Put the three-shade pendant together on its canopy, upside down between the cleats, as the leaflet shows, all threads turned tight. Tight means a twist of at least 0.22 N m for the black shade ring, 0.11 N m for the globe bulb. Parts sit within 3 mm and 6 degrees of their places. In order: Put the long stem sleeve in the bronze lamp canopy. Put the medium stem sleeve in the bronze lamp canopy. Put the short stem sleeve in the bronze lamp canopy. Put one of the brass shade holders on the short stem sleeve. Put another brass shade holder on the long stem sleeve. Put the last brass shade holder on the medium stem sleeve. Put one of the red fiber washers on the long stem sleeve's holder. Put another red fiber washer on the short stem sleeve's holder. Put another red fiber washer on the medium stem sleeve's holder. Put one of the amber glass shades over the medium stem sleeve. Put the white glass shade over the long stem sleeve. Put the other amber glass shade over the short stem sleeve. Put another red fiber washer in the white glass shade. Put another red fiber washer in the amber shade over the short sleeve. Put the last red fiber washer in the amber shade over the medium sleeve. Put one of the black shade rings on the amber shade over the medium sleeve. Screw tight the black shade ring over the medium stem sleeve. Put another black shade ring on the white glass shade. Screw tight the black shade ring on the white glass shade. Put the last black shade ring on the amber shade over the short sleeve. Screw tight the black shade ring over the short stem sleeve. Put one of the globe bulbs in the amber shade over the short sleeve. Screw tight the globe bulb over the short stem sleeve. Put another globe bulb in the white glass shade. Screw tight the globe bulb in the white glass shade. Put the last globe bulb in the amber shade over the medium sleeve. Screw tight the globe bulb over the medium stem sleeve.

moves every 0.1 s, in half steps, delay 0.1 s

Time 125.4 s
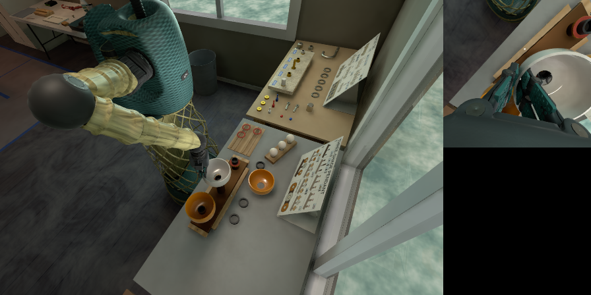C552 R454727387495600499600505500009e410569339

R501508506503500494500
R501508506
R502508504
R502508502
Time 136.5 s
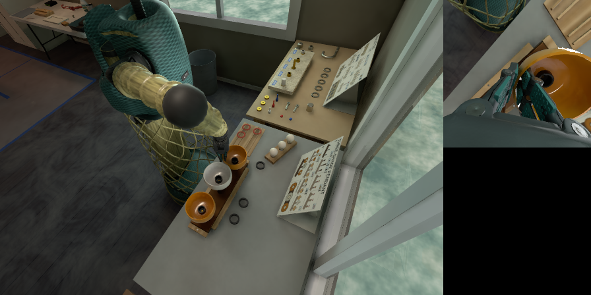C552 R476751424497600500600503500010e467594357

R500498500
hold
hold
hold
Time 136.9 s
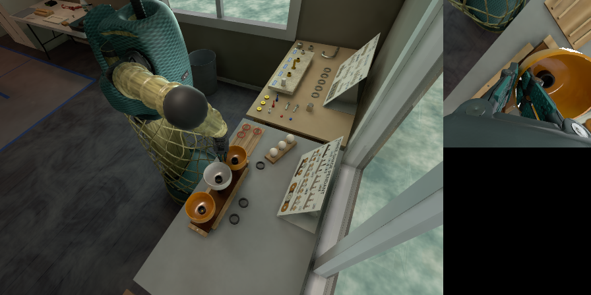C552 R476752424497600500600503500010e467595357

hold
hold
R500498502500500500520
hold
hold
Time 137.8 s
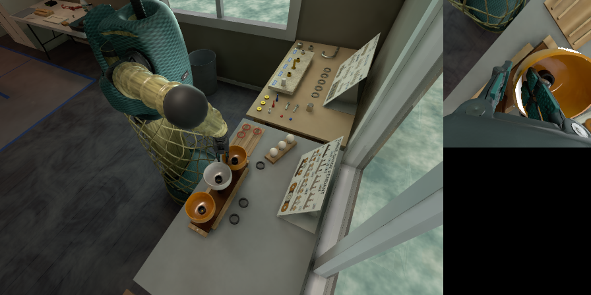C552 R476752424497600500600503500030e467595357

R501438506
R505430513500500500540
R516440542500504500500
R533458576500512500500e536478546
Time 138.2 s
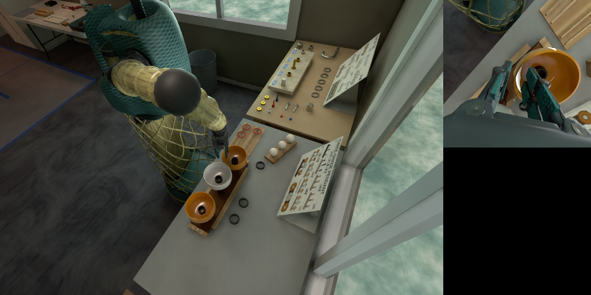C552 R476740425497600500600503500032e464582360

R544480603500520500500e563510555
R551496616500528500500e576530562
R551512618500532498500e582548564
R551526616500534498500e582562566
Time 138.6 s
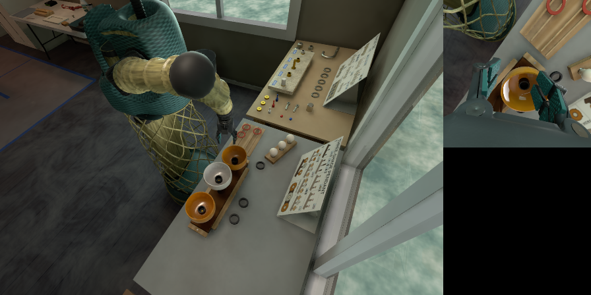C552 R485734444497600499599503486070e476582371

R549542611502534498500e580574568
R548554607502532496500e574584568
R546566603500528496500e571592571
R543576597500522496500e563598571
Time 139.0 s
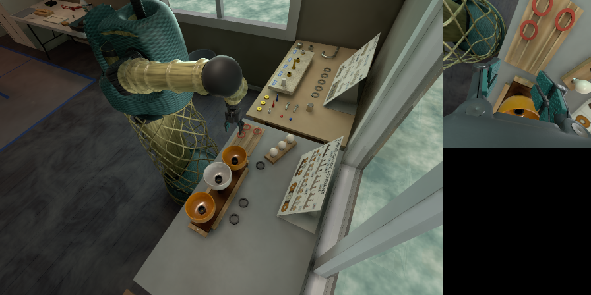C552 R495742468498600500592501462070e493597387

R534584580502516498500
R524588561502510498500
R517574534
R509558515e512554517
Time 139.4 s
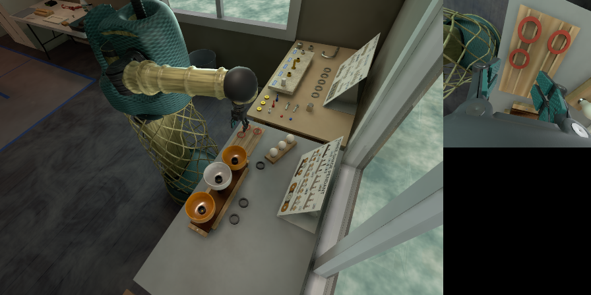C552 R503760486499600500587501451070e505616402

R504534502500500498500e504534502
R498514500
hold
R500500500
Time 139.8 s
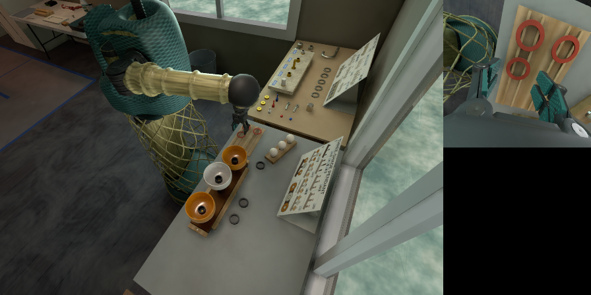C552 R504768488499600500587500450070e506624404

hold
R502510498
R502526498
R502538498
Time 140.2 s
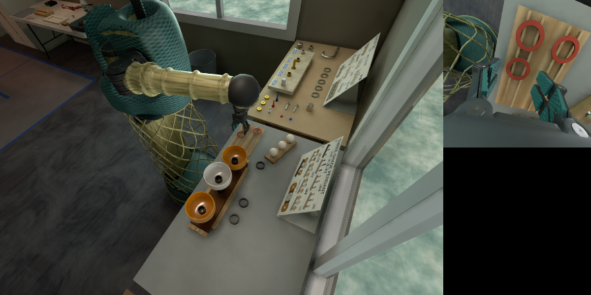C552 R504768488500600500587500450070e506624404

R500542498500500498500
R502536500
R500528500
R500516500e501520494
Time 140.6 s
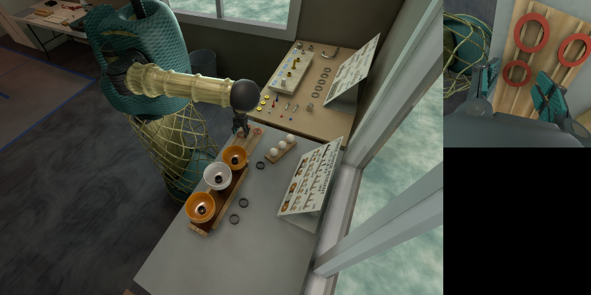C552 R504777487500600500587500450070e507631406

R500506500500500500478e497512492
Re498504496
hold
hold
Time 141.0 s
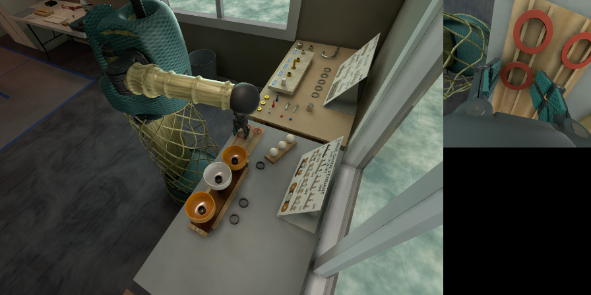C552 R504779487500600500587500450058e507633405

hold
hold
R500474500
R498446498500500500490
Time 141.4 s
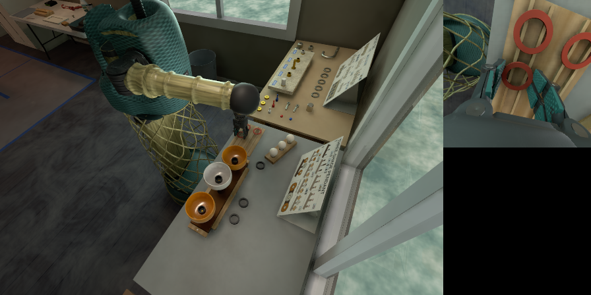C552 R504779487500600500587500450054e507633405

R493414485
R489394469e476406459
R485388448e462396440
R477394433e450396433
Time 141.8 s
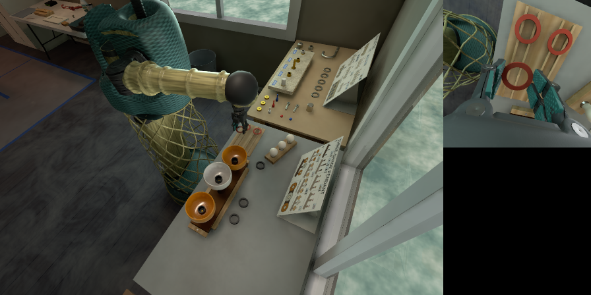C552 R503759483501600500587499450054e504618400

R474400423e439398426
R471408413e428404420
R468422402e418412417
R464432396e408422414
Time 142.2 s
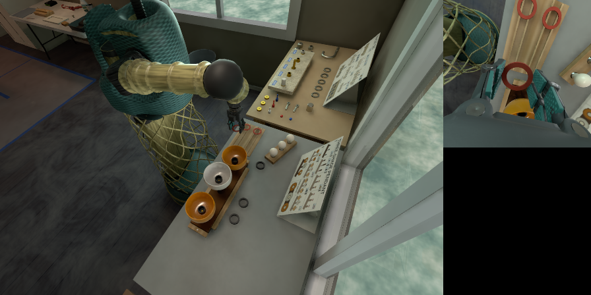C552 R497739466501600500587499450054e492597384

R463442390e400432416
R463450386e392436417
R461456384e385444420
R460460381e377450423
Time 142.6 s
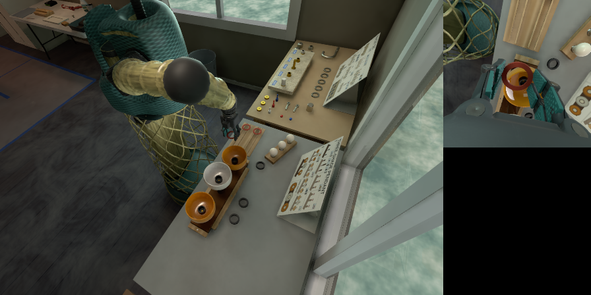C552 R489727442501600501587500450054e470582366

R460464377e370456429
R458468379e368464437
R460472377e363470442
R460478377e362480450
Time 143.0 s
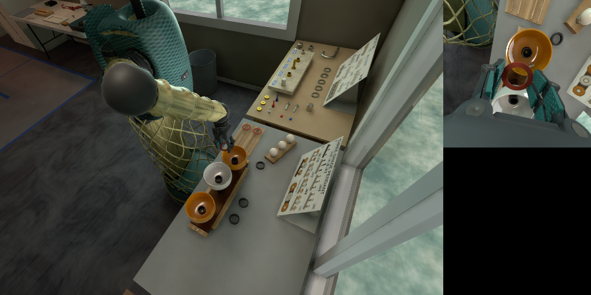C552 R481719417501600501587500450054e442572350

R460488377e366492454
R461502384e385504462
R469526408e429520471
R478548438e474532479
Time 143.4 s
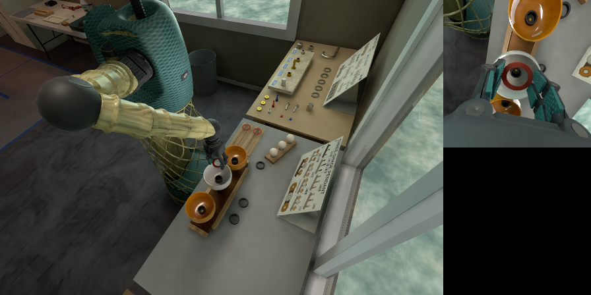C552 R472718392501600502587500450054e413571339

R491572467e522548484
R499584490e546558484
R500574500e545554488
R500552502e527540491
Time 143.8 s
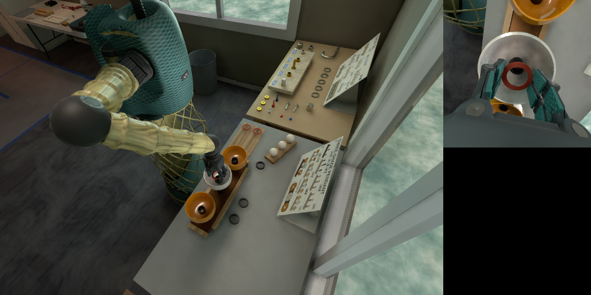C552 R470734386500600500587501450054e414580335

R498524500e511522495
Re502508498
R500498502
hold
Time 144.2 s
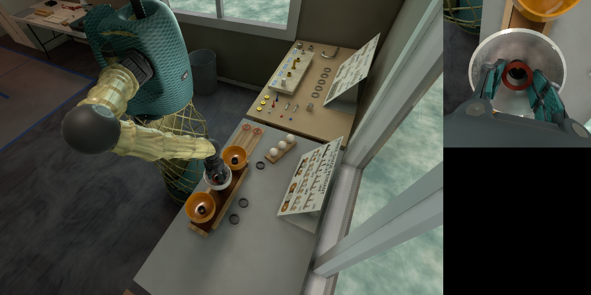C552 R470738386500600500587500450054e418585334

R502502502
R502504504
R503506506
R503506508
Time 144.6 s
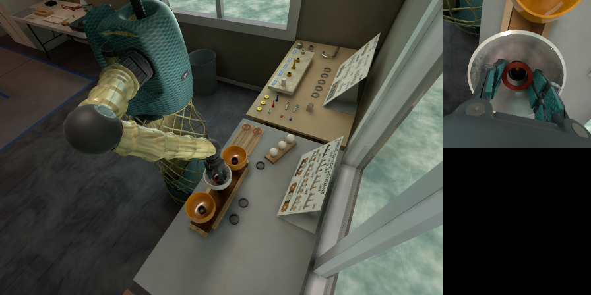C552 R470739387500600500587500450054e419586334

R504508504
R502510502500502500500
R500510500500516500500
R500510500500530500500e487524489
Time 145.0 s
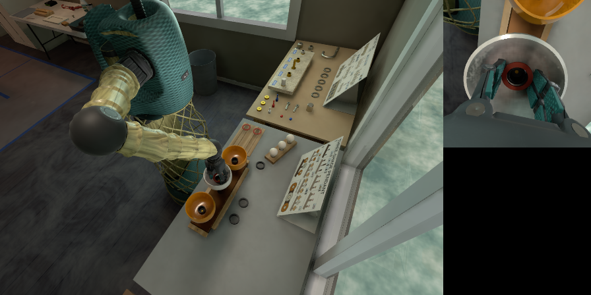C552 R471741387500600500586500448054e421587334

R498510500500536500500e483528486
R500508500500534500500e483526486
R502508500500522500500e495518493
R500512502
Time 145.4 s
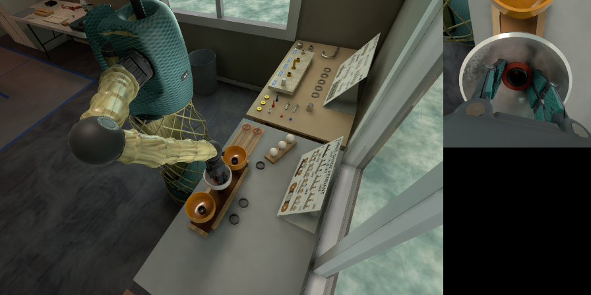C552 R471743387500600500571500429054e418592331

R500512502
R500510502
hold
hold
